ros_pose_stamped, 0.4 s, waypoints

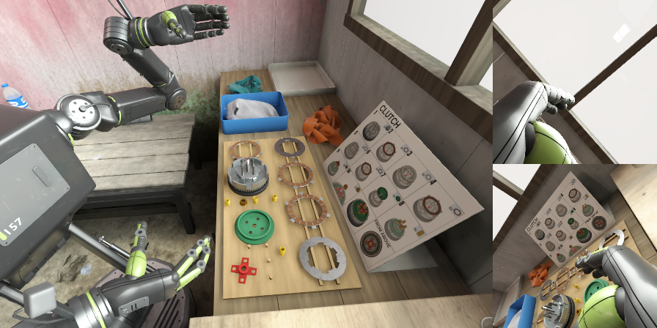R 430 27 1077, -19 97 -11, 96 16 -24, 96, tips 15 -12 123, 21 106 124, 4 106 125, -13 107 122, -28 104 102. L 368 370 1337, 92 -40 3, -39 -91 -13, 96, tips 15 12 123, 21 -106 124, 4 -106 125, -13 -107 122, -28 -104 102. Base. Camera 648 -151 1477, -26 68 -69, 95 32 -4
right_pose: {position: {x: 0.4301, y: 0.0269, z: 1.0772}, orientation: {x: -0.540, y: -0.515, z: -0.356, w: 0.562}}
right_gripper: {position: 0.0960}
right_thumb: {thumb_x: 0.0149, thumb_y: -0.0120, thumb_z: 0.1231}
right_index: {index_x: 0.0211, index_y: 0.1056, index_z: 0.1242}
right_middle: {middle_x: 0.0039, middle_y: 0.1063, middle_z: 0.1253}
right_ring: {ring_x: -0.0126, ring_y: 0.1067, ring_z: 0.1216}
right_little: {little_x: -0.0282, little_y: 0.1044, little_z: 0.1022}
left_pose: {position: {x: 0.3680, y: 0.3696, z: 1.3374}, orientation: {x: 0.672, y: -0.185, z: 0.710, w: 0.098}}
left_gripper: {position: 0.0960}
left_thumb: {thumb_x: 0.0150, thumb_y: 0.0120, thumb_z: 0.1231}
left_index: {index_x: 0.0211, index_y: -0.1057, index_z: 0.1242}
left_middle: {middle_x: 0.0040, middle_y: -0.1062, middle_z: 0.1253}
left_ring: {ring_x: -0.0126, ring_y: -0.1069, ring_z: 0.1215}
left_little: {little_x: -0.0282, little_y: -0.1044, little_z: 0.1022}
base: {forward: 0.0000, left: 0.0000, turn_left: 0.000}

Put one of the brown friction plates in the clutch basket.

right_pose: {position: {x: 0.4299, y: 0.0276, z: 1.0773}, orientation: {x: -0.540, y: -0.515, z: -0.357, w: 0.562}}
left_pose: {position: {x: 0.4102, y: 0.3463, z: 1.2988}, orientation: {x: 0.750, y: -0.305, z: 0.586, w: 0.027}}
base: {forward: 0.0000, left: -0.0002, turn_left: 0.000}
